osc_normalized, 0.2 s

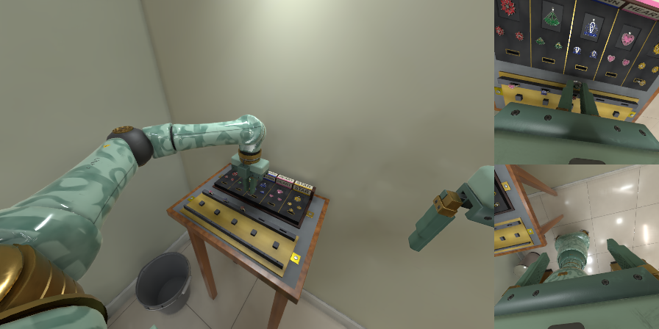R 418 -145 214, 0 0 -100, 0 -100 0, 110. L 536 268 52, 0 0 -100, -1 -100 0, 14. Base. Head 32 34. Camera 173 48 434, 70 45 -55, 54 -84 0

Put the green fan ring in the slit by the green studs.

[0.000, 0.000, 0.000, 0.000, 0.000, 0.000, -1.00, 0.076, 0.213, -0.001, 0.000, 0.000, 0.000, 0.99, 0.000, 0.000, 0.000, 0.000, 0.000]
